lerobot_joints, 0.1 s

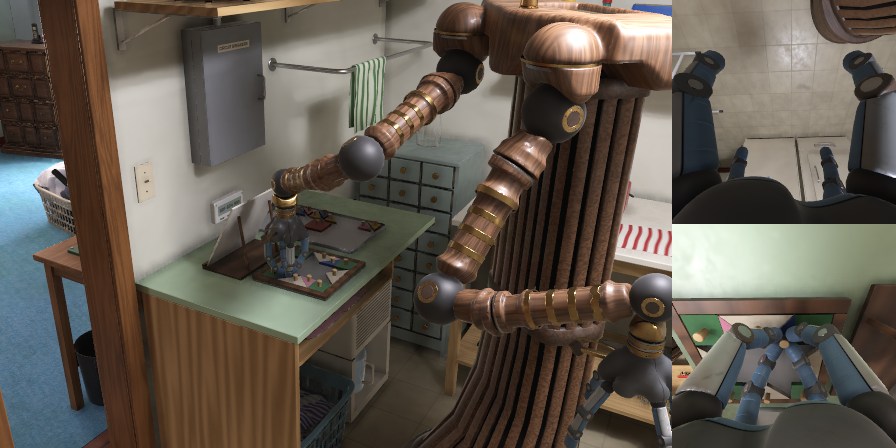R joints -41 73 120 107 -63 -68 12, 555 -345 39, 0 0 -100, 4 -100 0, 14, tips 0 -17 178, 18 0 179, 0 17 179, -16 0 179. L joints 10 38 103 130 -41 -113 -45, 80 623 136, 0 0 -100, 0 -100 0, 195, tips 0 110 179, 110 0 179, 0 -110 179, -110 0 179. Torso joints 564. Base. Camera 823 1430 959, -21 -89 -39, -97 23 1
{"right_j1.pos": -40.9, "right_j2.pos": 73.3, "right_j3.pos": 120.1, "right_j4.pos": 106.5, "right_j5.pos": -63.4, "right_j6.pos": -67.7, "right_j7.pos": 12.1, "right_grip.pos": 7, "right_thumb_x.pos": 0.0, "right_thumb_y.pos": -17.1, "right_thumb_z.pos": 178.4, "right_index_x.pos": 17.7, "right_index_y.pos": -0.1, "right_index_z.pos": 178.6, "right_middle_x.pos": 0.3, "right_middle_y.pos": 16.7, "right_middle_z.pos": 178.7, "right_ring_x.pos": -15.7, "right_ring_y.pos": -0.3, "right_ring_z.pos": 178.8, "left_j1.pos": 10.0, "left_j2.pos": 37.8, "left_j3.pos": 103.0, "left_j4.pos": 129.5, "left_j5.pos": -40.6, "left_j6.pos": -113.5, "left_j7.pos": -45.1, "left_grip.pos": 100, "left_thumb_x.pos": 0.0, "left_thumb_y.pos": 109.7, "left_thumb_z.pos": 178.9, "left_index_x.pos": 109.8, "left_index_y.pos": 0.0, "left_index_z.pos": 178.8, "left_middle_x.pos": 0.0, "left_middle_y.pos": -109.8, "left_middle_z.pos": 178.8, "left_ring_x.pos": -109.8, "left_ring_y.pos": 0.0, "left_ring_z.pos": 178.8, "t1.pos": 564.4, "forward.pos": 0.0, "left.pos": 0.0, "turn_left.pos": 0.0}

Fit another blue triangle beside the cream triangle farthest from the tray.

{"right_j1.pos": -40.9, "right_j2.pos": 73.4, "right_j3.pos": 120.0, "right_j4.pos": 106.8, "right_j5.pos": -63.5, "right_j6.pos": -67.8, "right_j7.pos": 12.1, "right_grip.pos": 15, "right_thumb_x.pos": 0.0, "right_thumb_y.pos": -25.1, "right_thumb_z.pos": 178.4, "right_index_x.pos": 26.7, "right_index_y.pos": -0.1, "right_index_z.pos": 178.6, "right_middle_x.pos": 0.3, "right_middle_y.pos": 25.7, "right_middle_z.pos": 178.7, "right_ring_x.pos": -25.7, "right_ring_y.pos": -0.3, "right_ring_z.pos": 178.8, "left_j1.pos": 10.0, "left_j2.pos": 37.8, "left_j3.pos": 103.0, "left_j4.pos": 129.5, "left_j5.pos": -40.6, "left_j6.pos": -113.5, "left_j7.pos": -45.1, "left_grip.pos": 100, "left_thumb_x.pos": 0.0, "left_thumb_y.pos": 109.7, "left_thumb_z.pos": 178.9, "left_index_x.pos": 109.8, "left_index_y.pos": 0.0, "left_index_z.pos": 178.8, "left_middle_x.pos": 0.0, "left_middle_y.pos": -109.8, "left_middle_z.pos": 178.8, "left_ring_x.pos": -109.8, "left_ring_y.pos": 0.0, "left_ring_z.pos": 178.8, "t1.pos": 564.4, "forward.pos": 0.0, "left.pos": 0.0, "turn_left.pos": 0.0}
